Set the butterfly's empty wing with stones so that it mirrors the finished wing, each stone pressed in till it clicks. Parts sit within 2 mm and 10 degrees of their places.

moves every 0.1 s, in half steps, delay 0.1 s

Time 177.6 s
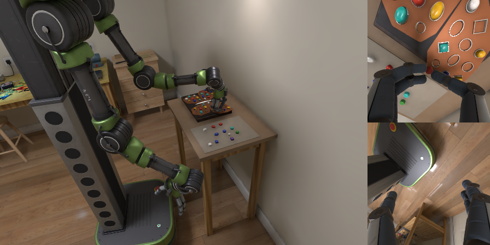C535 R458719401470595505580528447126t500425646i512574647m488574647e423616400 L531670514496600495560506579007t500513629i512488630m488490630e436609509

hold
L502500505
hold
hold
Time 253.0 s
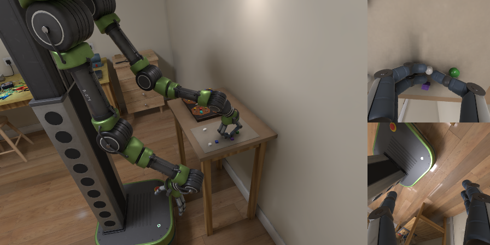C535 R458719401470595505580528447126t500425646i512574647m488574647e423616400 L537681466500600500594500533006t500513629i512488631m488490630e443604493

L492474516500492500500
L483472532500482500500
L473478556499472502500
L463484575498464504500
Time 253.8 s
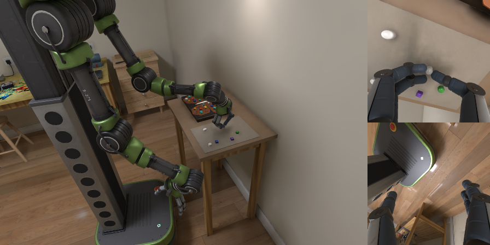C535 R458719401470595505580528447126t500425646i512574647m488574647e423616400 L529673484499600498581502558006t500513629i512488631m488490630e432610502

L445466614498456504500
L446480612498458504500
L450494605498458504500
L455504596498458504500
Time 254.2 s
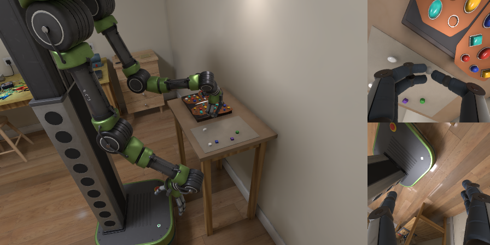C535 R458719401470595505580528447126t500425646i512574647m488574647e423616400 L521669503498600496564504576006t500513629i512488631m488490630e425613507

L460508581499460502500
L469510565499464502500
L477508544499470502500
L485504528499478502500
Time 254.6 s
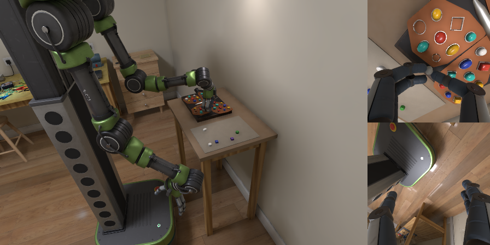C535 R458719401470595505580528447126t500425646i512574647m488574647e423616400 L515670516498600494545506589006t500513629i512488631m488490630e422614510

L492502516
hold
hold
hold
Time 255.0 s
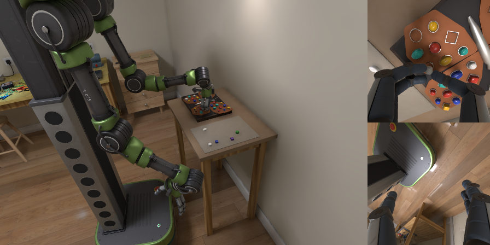C535 R458719401470595504580528447126t500425646i512574647m488574647e423616400 L514671519497600494539507592006t500513629i512488631m488490630e422614510

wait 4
L498504499500498500500
L498510499
L498514499
L498516499
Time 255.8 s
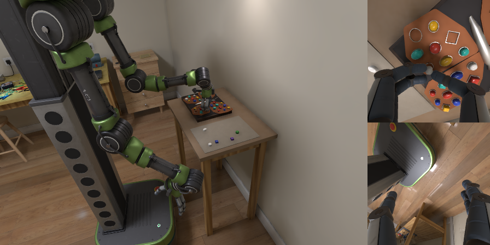C535 R458719401470595504580528447126t500425646i512574647m488574647e423616400 L514672519497600494538507592006t500513629i512488631m488490630e422614510

L498512499
L500510500
hold
L497504501
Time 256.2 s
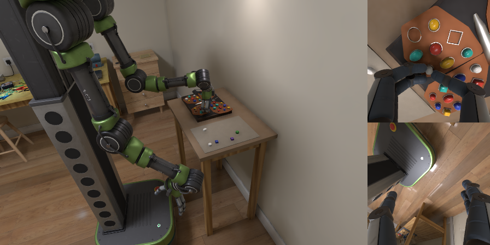C535 R458719401470595504580528447126t500425646i512574647m488574647e423616400 L514674519497600494538507592006t500513629i512488631m488490630e422614510

Li500501500
Lt500501500i500499500m500499500
Lt500503500i500498500m500497500
Lt500504500i500497500m500496500
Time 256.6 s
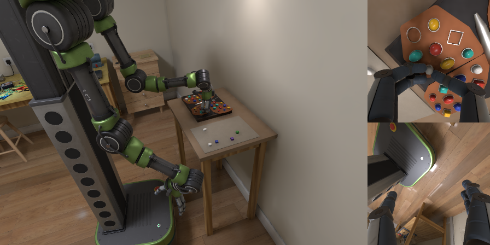C535 R458719401470595504580528447126t500425646i512574647m488574647e423616400 L514674519497600494538507592008t500514629i512487631m488489630e422614510

Li500497500m500497500
Lt500501500
Li500499500m500498500
hold
L500498500
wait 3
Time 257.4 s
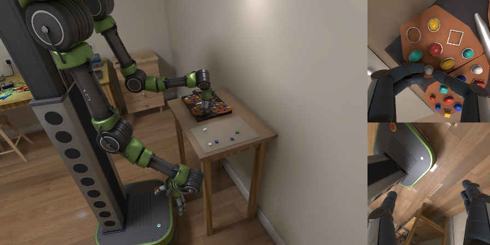C535 R458719401470595504580528447126t500425646i512574647m488574647e423616400 L514674519497600494538507592014t500516629i512485631m488485631e422614510

L497486501497500501500
L496474498495500502500
L491468491489500503500
L484472483487500504500
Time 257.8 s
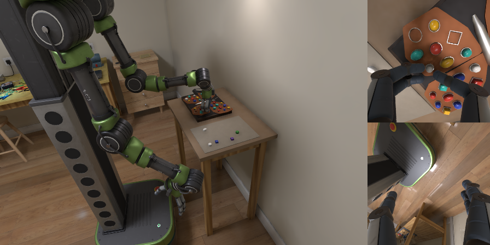C535 R458719401470595504580528447126t500425646i512574647m488574647e423616400 L513672519497600492538509592014t500516629i512485631m488485631e422614510

L479484480486500506500
L482494482
L488508489494500503500
L494516495
